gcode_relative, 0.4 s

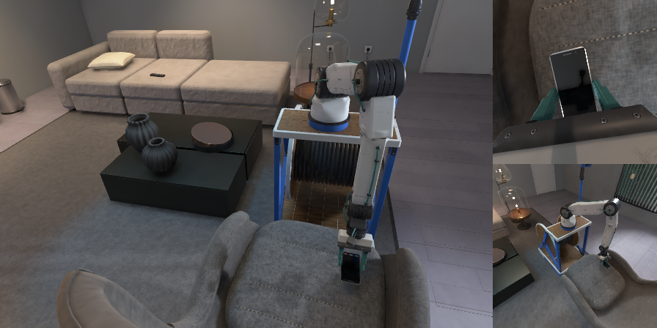R 744 102 538, 34 -1 -94, -3 -100 0, 65. Camera 1518 -35 1491, -79 -24 -57, -25 97 -5

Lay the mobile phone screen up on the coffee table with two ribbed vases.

G91 G1 X6.2 Y-36.8 Z19.2 A0.0 B0.0 C-3.7 S55.1
